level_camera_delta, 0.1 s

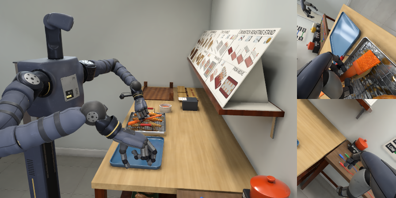R -29 403 670, 14 99 2, 98 -14 14, 54, tips 15 12 124, 23 81 125, 6 82 126, -10 40 66, -22 39 60. L -25 514 1315, 37 93 -2, 6 0 100, 7, tips 18 -31 106, 18 -62 107, 6 -45 63, -10 -43 56, -22 -42 51. Base. Camera 1471, 0 28 96, 100 -1 0

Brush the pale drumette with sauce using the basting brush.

R500500500t500500500i500500500r500500500l500500500 L490503501500500500493t501495497i501505497m500500500r500500500l500500500
